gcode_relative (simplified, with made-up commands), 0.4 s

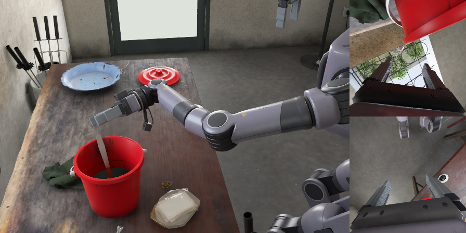R 401 -170 358, 0 0 -100, 0 100 0, 94. L 621 549 220, 31 94 -15, -76 34 56, 80. Camera -155 1108 856, 54 -63 -56, -77 -64 -2

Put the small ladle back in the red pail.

T2 G91 G1 X-7.1 Y-46.5 Z40.8
